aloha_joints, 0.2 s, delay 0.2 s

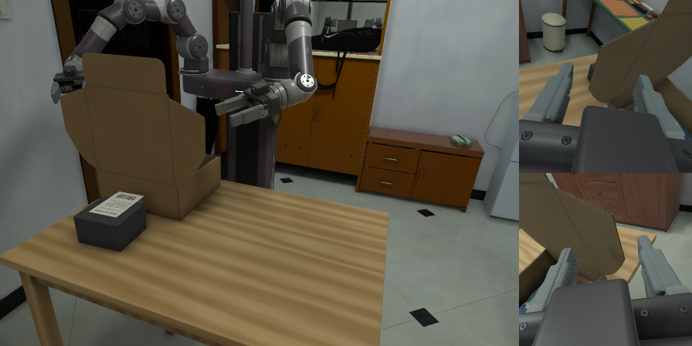R joints 25 35 44 60 -79 -64 47, 644 -240 289, 75 62 -23, 62 -78 -10, 70. L joints 26 36 37 68 -78 -64 45, 640 254 297, 76 -60 -23, -60 -80 9, 70. Torso joints 753. Base. Camera 1381 616 510, -86 -32 -41, -36 93 4
[0.456, 0.632, 0.645, 1.179, -1.367, -1.110, 0.784, 0.74, 0.431, 0.606, 0.776, 1.043, -1.382, -1.111, 0.825, 0.74, 0.753, 0.000, 0.000, 0.000]

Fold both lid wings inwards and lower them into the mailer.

[0.467, 0.857, 0.473, 0.943, -1.618, -1.235, 0.919, 0.74, 0.461, 0.840, 0.574, 0.820, -1.632, -1.234, 0.960, 0.74, 0.754, 0.000, 0.000, 0.000]
